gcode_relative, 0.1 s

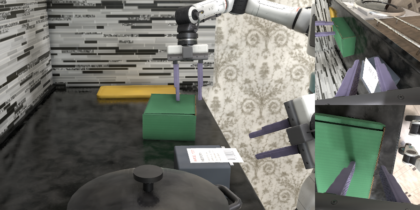R 519 -104 968, -3 21 -98, -99 11 5, 60. L 409 323 977, 43 -75 -50, -25 43 -87, 35. Base. Camera 647 1077 1291, -2 -96 -28, -100 2 0

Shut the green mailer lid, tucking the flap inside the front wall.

T1 G91 G1 X0.0 Y-0.1 Z-1.4 A0.0 B1.4 C0.2 S59.7
